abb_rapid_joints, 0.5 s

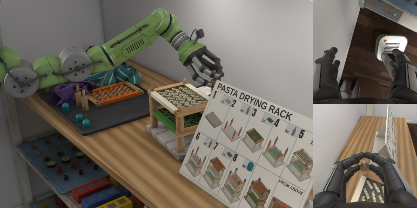R joints 37 31 54 29 106 97 -66, 506 -732 245, -6 -81 -58, -99 10 -3, 0, tips 18 -7 146, 18 6 146, -18 17 147, -18 -19 147. L joints 55 -51 91 78 106 163 141, 246 436 69, 0 0 -100, 0 -100 0, 126, tips 18 74 147, 18 -74 147, -18 -74 147, -18 74 147. Torso joints 695. Base. Camera -744 -1438 803, 73 55 -41, 58 -81 -5
T_ROB_R: MoveAbsJ [36.9,30.9,54.1,29.4,106.5,96.9,-66.2], vmax, fine, tool0;
T_ROB_R: g_MoveTo 0.0;
T_ROB_R: Set_thumb [18.5,-7.2,145.8];
T_ROB_R: Set_index [18.4,6.1,145.7];
T_ROB_R: Set_middle [-18.4,17.2,146.8];
T_ROB_R: Set_ring [-18.4,-18.8,147.0];
T_ROB_L: MoveAbsJ [55.5,-51.1,90.7,78.3,106.3,163.4,140.8], vmax, fine, tool0;
T_ROB_L: g_MoveTo 126.1;
T_ROB_L: Set_thumb [18.4,74.0,146.6];
T_ROB_L: Set_index [18.4,-74.1,146.5];
T_ROB_L: Set_middle [-18.4,-74.1,146.5];
T_ROB_L: Set_ring [-18.4,74.1,146.5];
Set_torso [695.2];
Set_base [0.0,0.0,0.0];

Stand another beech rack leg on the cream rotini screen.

T_ROB_R: MoveAbsJ [36.9,29.5,52.9,30.2,107.0,95.2,-64.2], vmax, fine, tool0;
T_ROB_R: Set_thumb [18.5,-5.6,145.0];
T_ROB_R: Set_index [18.4,3.3,144.4];
T_ROB_R: Set_middle [-18.4,11.7,144.9];
T_ROB_R: Set_ring [-18.4,-12.7,145.1];
Set_base [-0.2,-0.1,0.0];
